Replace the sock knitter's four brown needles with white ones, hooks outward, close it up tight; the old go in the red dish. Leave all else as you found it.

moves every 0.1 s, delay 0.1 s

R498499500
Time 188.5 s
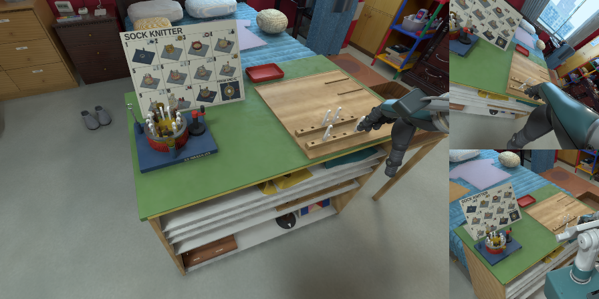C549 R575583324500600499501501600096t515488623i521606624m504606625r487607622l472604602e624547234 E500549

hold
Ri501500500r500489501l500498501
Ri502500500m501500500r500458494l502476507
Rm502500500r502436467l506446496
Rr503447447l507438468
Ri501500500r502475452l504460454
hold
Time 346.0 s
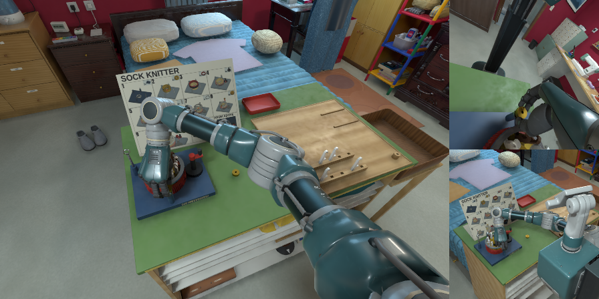C548 R459638339500600499489499401018t515529624i524563625m506562624r490541557l478541551e526590323 E480547

Rt502514496i499493498m500495498
Rt501505499i500498500m500498500
R500501498501504500500t500499500i500501500m500501500r500499501l500499501
R500501499501521500500t500499500i500501500m500501500
R500501499500541500500t500499500i500502500m500502500
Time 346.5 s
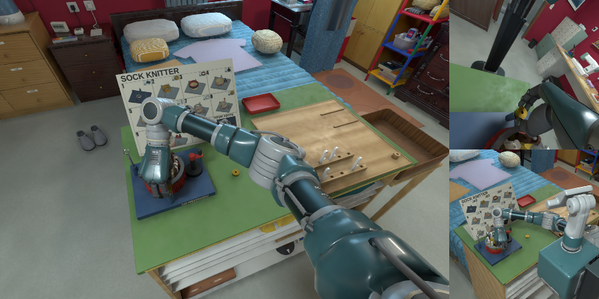C548 R459638339500600500479500402021t514527624i524564625m506563625r490541557l478541551e529591323 E480547

R501500499500553500500t500498500i500503500m500503500
R500500499500556500500t500497500i500504500m500504500e551517490
R499499499500557501500i500502500
R499499499500557501500i500501500m500502500r500500502l501500501
R499499499500557501500i500501500m500502500r500498503l501499504
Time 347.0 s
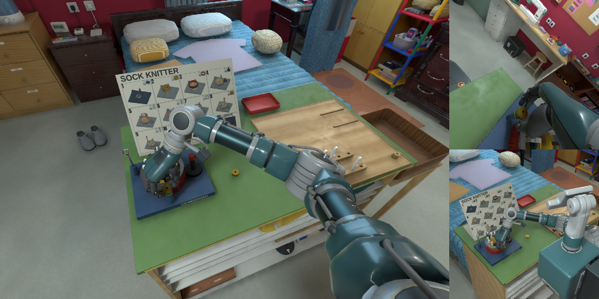C548 R458638339501600500413500450028t514524624i524568625m506567625r490541557l478541552e547598319 E480547

R499499499500555501500t501500500r500499505l500499503
R499499499501554501500l501497503
R499499499501553501500l501498503
R498499499501540501500r500500502
R498498499501520501500r500500502
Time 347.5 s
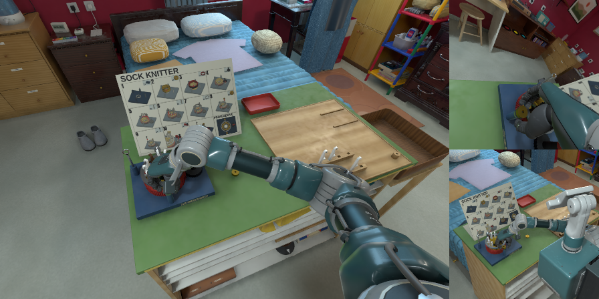C548 R458638339500600499408500540029t515524624i524569625m506569625r490540563l479538557e560604313 E480547

Rr500500502l500500501
Rr500500502l500500501
hold
Rt500504500i500497500m500497500r500501501l500501502
Rt500505500i500496500m500496500
Rt500505500i500496500
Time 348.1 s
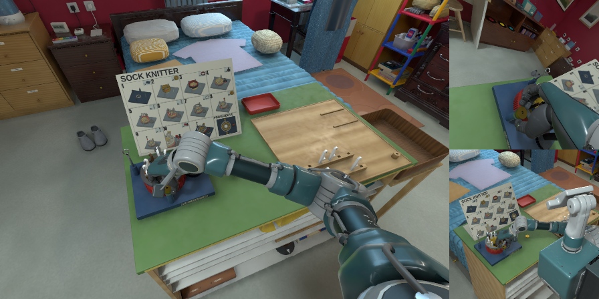C548 R458638339500600500412500548025t515527624i524567625m506567625r490540566l479539559e559606311 E480547

Rt500505500i500496500m500496500
Rt500499500i500496500m500496500
Rt500499500i500501500m500496500
Rt500505499i499498500m500499500l500500499
Rt501513497i499497499m500499499r500500498l500500498
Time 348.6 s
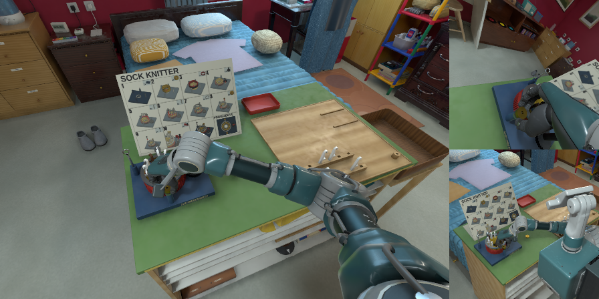C548 R458638339500600500412500548022t515527625i524565625m506563625r490541566l479539560e559606311 E480547

Ri499495499r500500497l501500497
Rt501510497m500497498
Rm500496498r500500497l501501497
R499499499r500500497
R499498499l500500498
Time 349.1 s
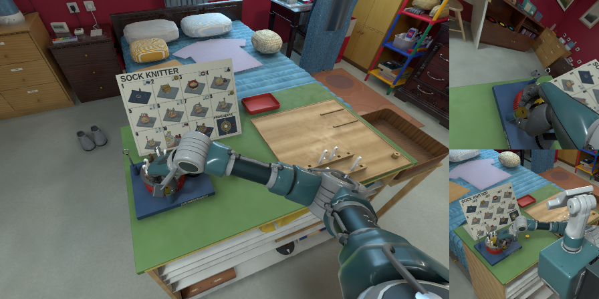C548 R458638339500600500412500548019t515530624i524565626m506564625r490541562l479540556e559606311 E480547

R499497499r500500497l500500498
R499497499
Rr500501497l500501498
hold
hold
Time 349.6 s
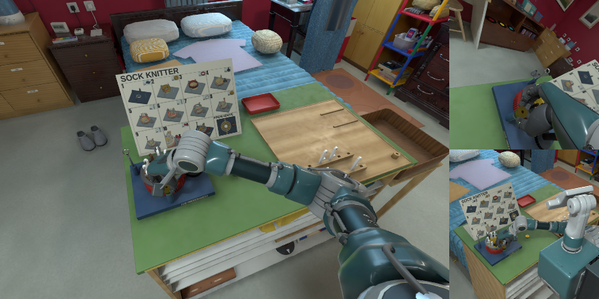C548 R458637339500600500412500548019t515530624i524565626m506564625r490541558l479541553e559605311 E480547

Ri499495498r499501498l500501498
hold
R499498499
hold
hold
hold
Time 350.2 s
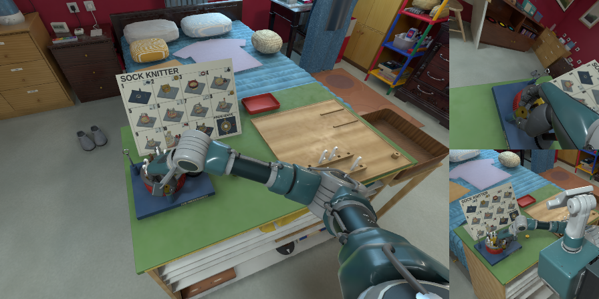C548 R458637339500600500412500548019t515530624i524564625m506564624r490542556l478541551e559605312 E480547

R499497499
R499494499
R499491499
R500490499t502511498r500501500
R500493499
hold
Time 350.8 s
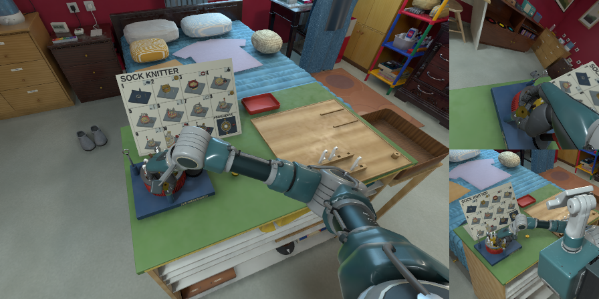C548 R458634339500600500412500548019t515530624i524565625m506564624r490542556l478541551e559604313 E480547

hold
hold
hold
R500485499
R502471501
R513465511t500511497i499494499m500496499
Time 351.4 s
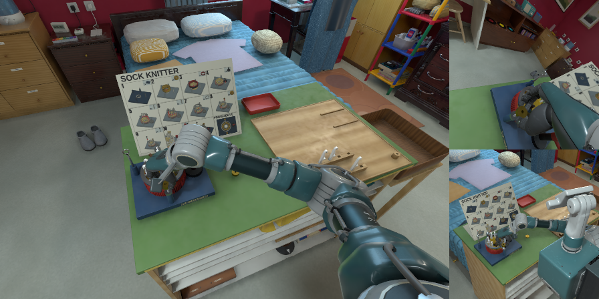C548 R458630339500600500412500548019t516530625i524565625m506564625r490543556l478541551e558602314 E480547

R525472522
R536483533i499493499
R540493538i499493498m500495498
R542499540
R542501541500501500500t502512497
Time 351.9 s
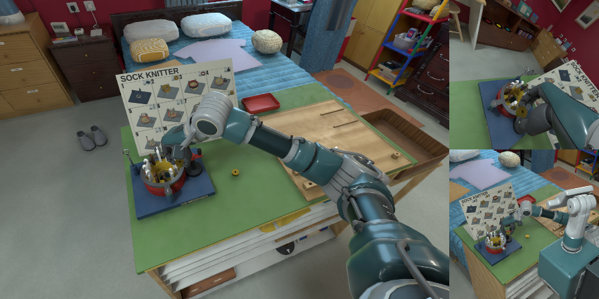C548 R471621351500600500412500548019t514530624i524565626m506564625r490543556l478541551e567596315 E480547

R542504540t502513496i499493498m499494498
R542508539
R539519536
R536528534
R531538530
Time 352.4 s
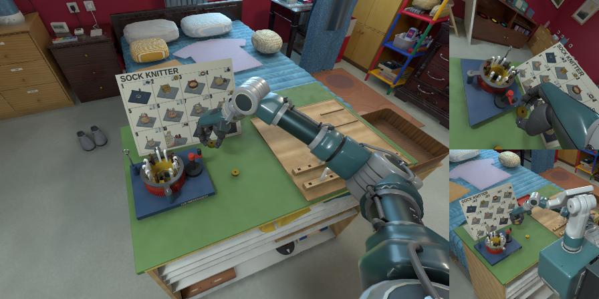C548 R494626373499600500413500549018t515531624i524565625m506563625r490543556l478541551e577593311 E480547

R527542526
R518544517
R510541509501501499500
R503538503
R501534500
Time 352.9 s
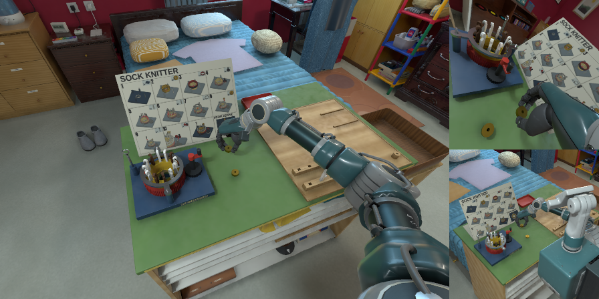C548 R504647383500600500413500549018t515531624i524565625m505563625r490543556l478541551e575598308 E480547

R500527499
R499520498
R499510499
hold
hold
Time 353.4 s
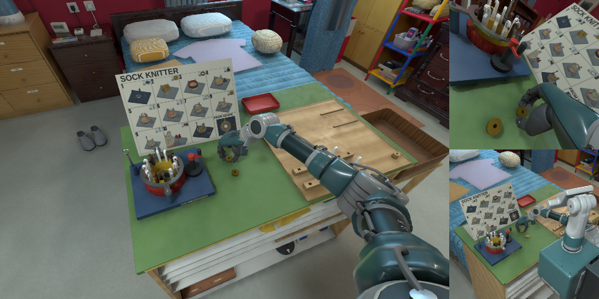C548 R504658383500600500413500549018t515531624i524565625m505563625r490543556l478541551e574602307 E480547

R500499498
hold
R500500499
R499502499
R499503499
R499504499
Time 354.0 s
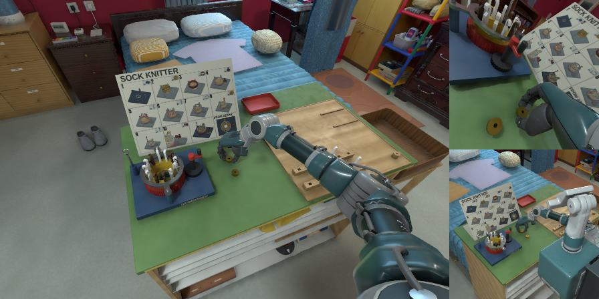C548 R505659383500600500413500549018t515531624i524565625m505563625r490543556l478541551e573602307 E480547

hold
R500501499
hold
hold
R499501498t501510497i499494498m500496498
Rt500503499i500498499m500499499
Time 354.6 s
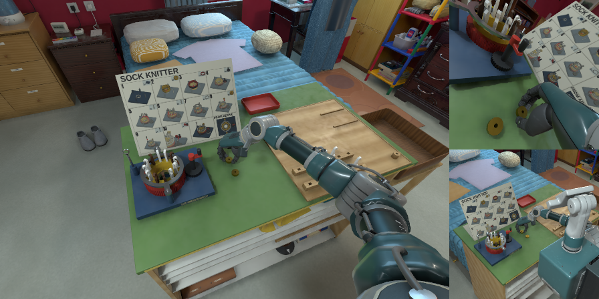C548 R505660384500600500413500549019t515530624i524564625m505563625r490543556l478541551e573602307 E480547

Rt500499500i500501500m500501500
Rt500499500i500502500m500502500
Rt500499500i500502500m500502500
Rt500498500i500503500m500503500
Rt500494500i500505500m500505500r500499501l500499501
R500500499t501493500i500503500m500505501r500497503l501498503
Rt501493500m501503501r500498506l500498505
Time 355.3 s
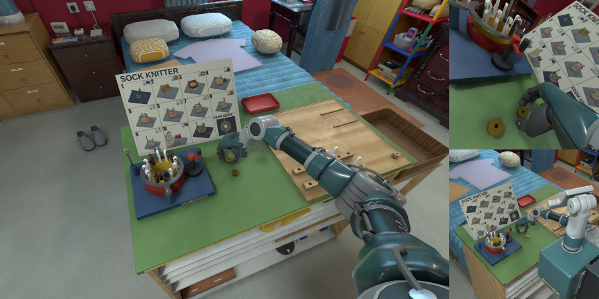C548 R504660383500600500413500549027t514527624i524569625m505568624r490542557l478541551e573602307 E480547

Rt501494500r500499504
R500498499r500500503
R500490498t500497501r500500502l501500502
R499479498t500500501r500500505l501500504
R499471499t500508499i499497500m500497499r500500503l501500502
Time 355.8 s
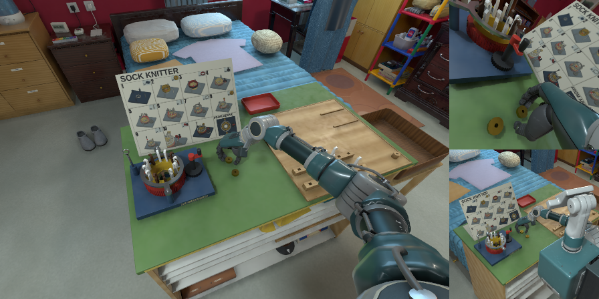C548 R505659383500600500413500549035t515520624i524570625m506570625r490540562l478539556e573602307 E480547

R499469499t500503500i500500501m499500500r500500503l500500502e506487505
R500472499i500501500m500501500
R500479499
R499489498
hold
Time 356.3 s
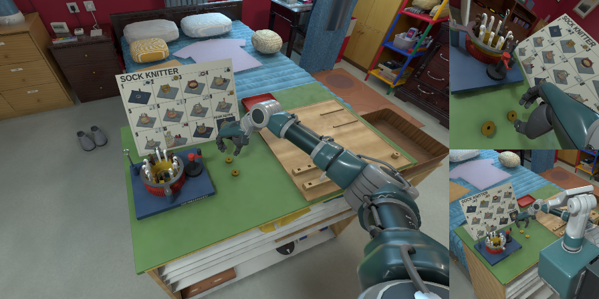C548 R505646383500600500413500549032t515523624i524570625m506570625r490540566l478539559e576597309 E480547

R499499499
hold
hold
Rt500499500i500502501m500499500
Rt500492501i499510502m499492496
Rt500483502i497521502m499476477
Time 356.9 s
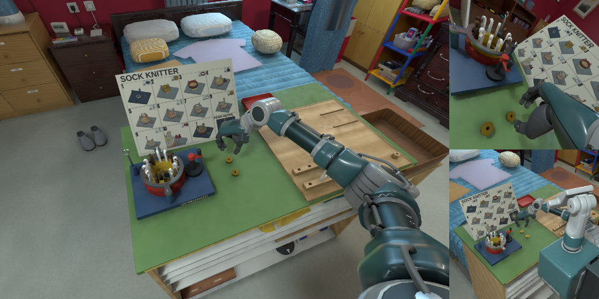C548 R504645383500600500413500549035t515521625i524573626m506569625r490540566l478539559e576597309 E480547

Rt500472500i495526500m499475461
Rt500476499i494522498m502484460
Rt500482497i494514497m502495475
Rt500490497i496507497m500498489
Rm500499494
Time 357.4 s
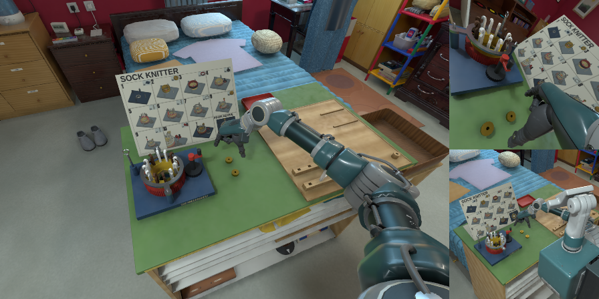C548 R504645383500600500413500549068t515490624i516603625m506544579r490540566l478539559e576597309 E480547

Rm500500495
Rt500499500
R499499497499502500500t500509502i500491502
R495497492495509496500t500515502i500485502
R491496486490518492500t500516501i500483501
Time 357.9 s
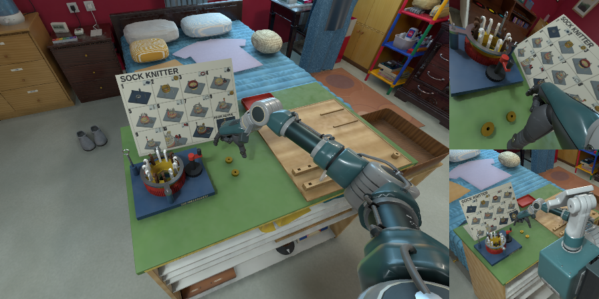C548 R504645382502600497415503553060t515495625i515597625m506544574r490540566l478539559e576597309 E480547

R486495482486526490500t500511500i500487500
R484495479482531490500t500510500i500488500
R484495477480533491500t500512500i500487500
R486494477478534492500t500512500i500488500
R487495477477534495500t500510500i500488500
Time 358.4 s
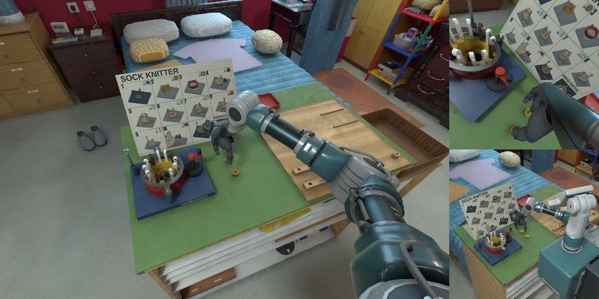C548 R498643371507593464454535582031t515514625i515576625m506544574r490540566l478539559e567596314 E480547

R487495477477535498500t500509500i500488500
R488496477477534501500t500509500i500489500
R489496476477534503500t500510500i500495500
R490497475477534506500t500505500e501510493
R490497474478534509500t500505499i500494499m500500499r500500499
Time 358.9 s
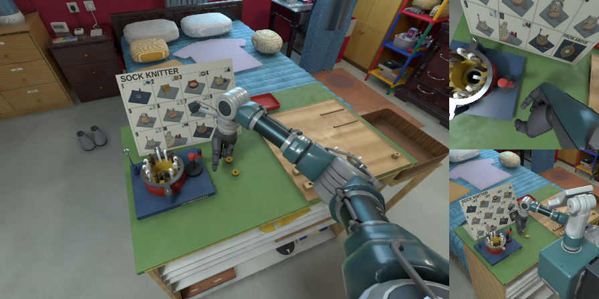C548 R491640360479574437498565576012t515526625i515564625m506543574r490540566l478539559e562599315 E480547

R490496473480534512500i500498500m499500500r500501500
R490497472481534514500m500500501r500501500
R490497472483534516500t501507499i501495499m500500499r500500499l501500499
R490498471485534518500t500501500i500501500m500500501r500499500l501500500
R489497470487534520500t500501500i500498499m500500499
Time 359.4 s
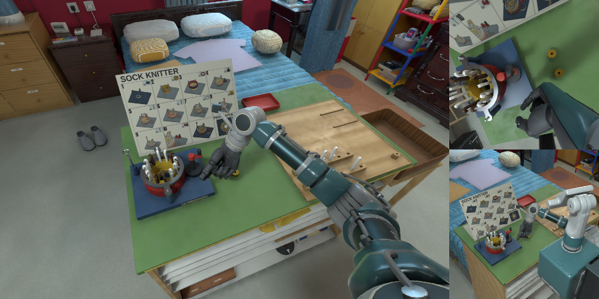C548 R484638346424539449516589543003t516533624i516558625m506543574r490540565l479539559e573611300 E480547

R488498470489533521500t500505499i501495499m500500499r500500499l500500499
R484501473492531520500t499500500i499500500m500501500r500501500l500500501
R481505479495527517500t500505499i500496499m500500499r500501499l500500499
R479510492497516511500t500497501i499505501m500500501r500500501l500500501
R479514505499506505500t500498501
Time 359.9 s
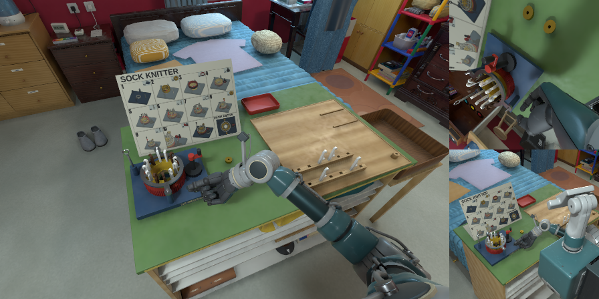C547 R474638337401508489504596526000t515535623i516556624m506544573r490541565l479539559e578623278 E480547

R480516512500501501500
R483513511
R491507505
R497502501
hold
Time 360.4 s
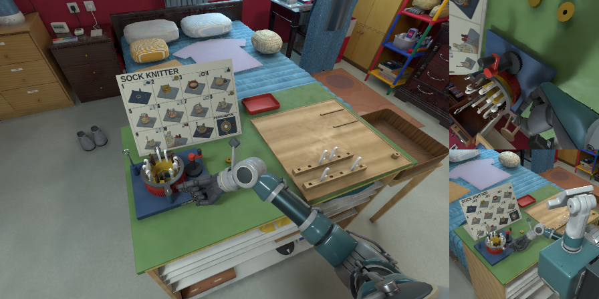C547 R468643341401507489504596526005t515532624i516560625m506544574r490540566l479539560e572626280 E480547

hold
R498500499
R490501501
R481502503500501499500
R477503503
R480502503
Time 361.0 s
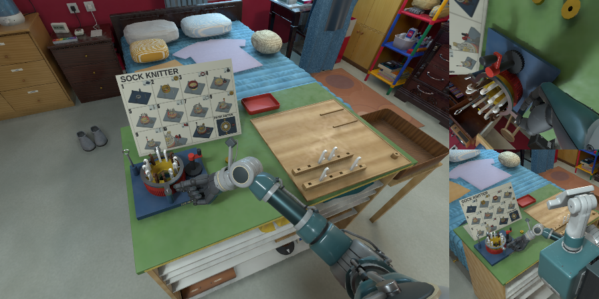C547 R464644343401507490505596526005t515532624i516561625m506544574r490540566l479539560e567627282 E480547

R484501502
R486500501
R491500500
hold
Ri500502501
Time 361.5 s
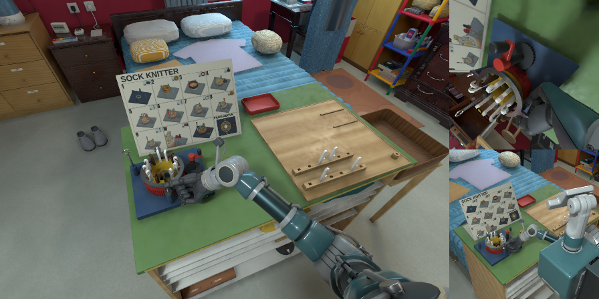C547 R457645344401508490505596526005t515532624i516560625m506544574r490540566l479539560e562628284 E480547

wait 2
Rt500505500i500496500
Ri501495500
Rt500505500i501494500
Rt500505500i501494500
Rt500499500i500494500
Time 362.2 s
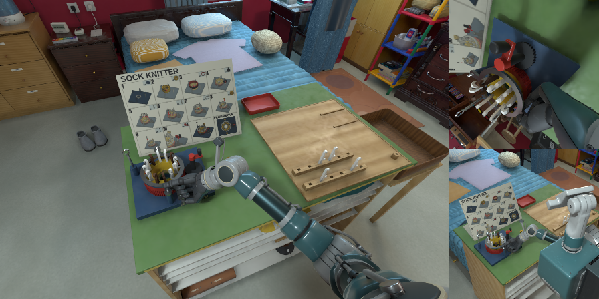C547 R457645344401508490505596526000t515536625i516556626m506544574r490540566l479539560e562628284 E480547

Rt500508497i501491496m500500499r500500499l500500499
Rt502517493i503483492m500500497r500500497l500500497
Rt502525489i504480489l501500497
Rt502523491m500500497r500500497
R500498499501500501500i504479490m500500497r500500497l501501498
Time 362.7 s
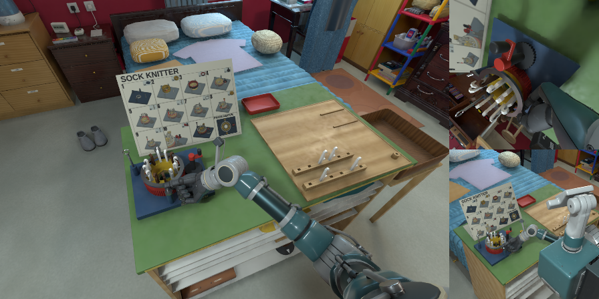C547 R457645344401508490505596526000t516538624i516554625m506544572r490540564l479539557e562628284 E480547

R500497499502500501500t501521492m500500497l501501498
R500496499503500501500i504478490m500500497r500500497l500500498
R500496499503500501500m500500497r500500497l500500498
R500496499503500501500
R499496499503500501500m500500497r500501497l500501498
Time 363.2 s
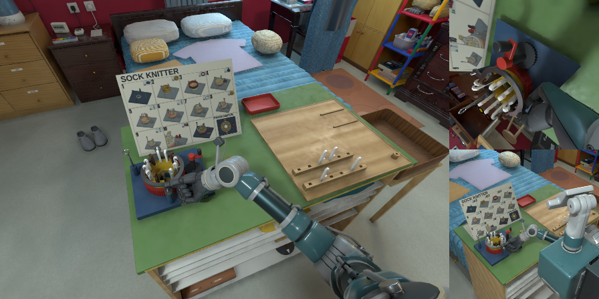C547 R457643344401506490503596529000t516539624i516555625m506544567r490540559l479540554e563628283 E480547

R499496499
R500497499502500501500
R500496499503500501500m500501498r499501499l500501499
hold
hold
